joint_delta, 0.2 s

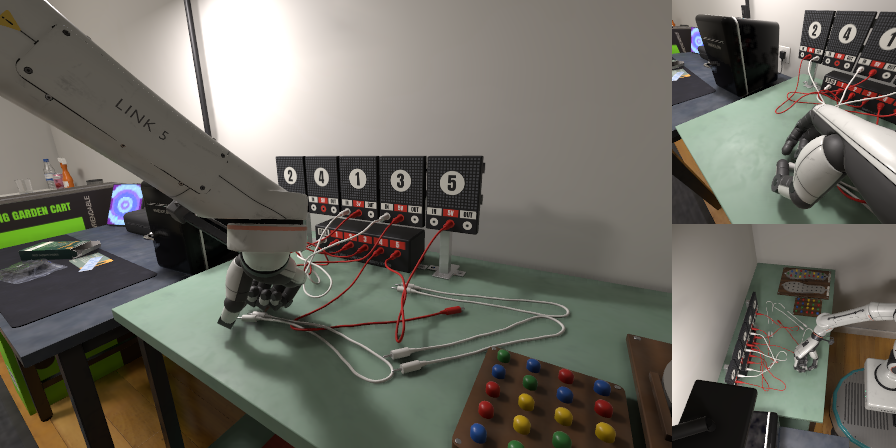R joints 17 9 125 -102 -60 122, 523 56 792, -20 45 -87, 91 41 1, 1, tips 25 50 154, 26 83 156, 9 62 104, -14 57 93, -30 56 84. Torso joints 328. Base. Camera 224 -402 1097, 77 58 -28, 59 -81 -6

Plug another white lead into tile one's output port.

R502511505506501481501t500499500i500501500m500500502l501500500 B500500500
